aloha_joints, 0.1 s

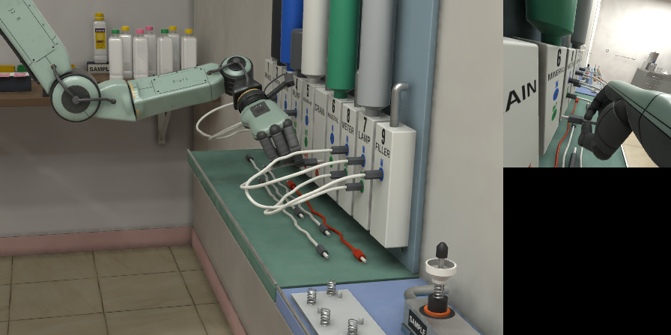R joints 3 25 77 -55 -84 102, 709 -217 108, 38 -32 -87, -21 -94 25, 0, tips 22 41 129, 26 62 130, 8 53 78, -13 51 69. Torso joints 690. Camera 163 -1747 552, 27 93 -26, 96 -28 2
[0.048, 0.445, 1.336, -0.956, -1.471, 1.783, 0.00, 0.022, 0.041, 0.129, 0.026, 0.062, 0.130, 0.008, 0.053, 0.078, -0.013, 0.051, 0.069, 0.690]

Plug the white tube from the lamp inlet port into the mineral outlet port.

[0.048, 0.449, 1.330, -0.958, -1.474, 1.788, 0.00, 0.022, 0.046, 0.127, 0.026, 0.058, 0.128, 0.008, 0.053, 0.078, -0.013, 0.051, 0.070, 0.690]
